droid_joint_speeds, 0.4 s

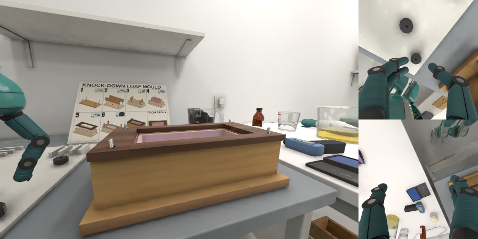R joints -19 109 70 116 -59 108 133, 317 -370 257, 0 -1 -100, 1 100 -1, 126, tips 0 -75 146, 12 74 147, -12 74 147. L joints 89 100 -69 143 -82 79 27, 312 285 68, 0 0 -100, 80 -61 0, 40, tips 0 30 146, 12 -28 147, -12 -28 147. Torso joints 437. Base. Head 7 9. Camera 196 11 173, 98 11 -15, 12 -99 0

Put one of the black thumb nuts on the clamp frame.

[0.00, 0.00, 0.00, 0.00, 0.00, 0.00, 0.00, 0.00, 0.000, 0.000, 0.000, 0.000, 0.000, 0.000, 0.000, 0.000, 0.000, -0.19, -0.07, -0.10, 0.02, -0.28, -0.12, 0.03, 0.68, 0.000, 0.000, 0.000, 0.000, 0.000, 0.000, 0.000, 0.000, 0.000, 0.000, 0.000, 0.000, 0.000, 0.00, 0.00]
